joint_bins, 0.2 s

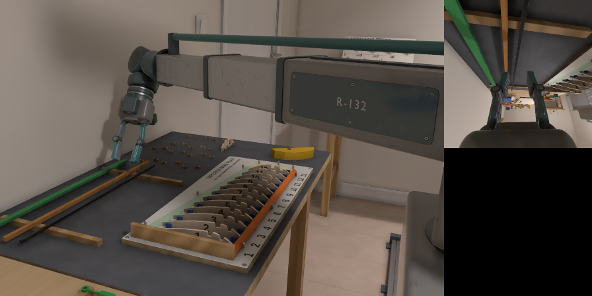R joints 32 88 184 183 26 -106 52, 744 -314 79, -4 52 -86, -99 -15 -4, 34. Torso joints 659. Camera 171 502 397, 36 -89 -29, -92 -39 2

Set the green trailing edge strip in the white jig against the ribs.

120 127 135 135 136 134 148 90 128
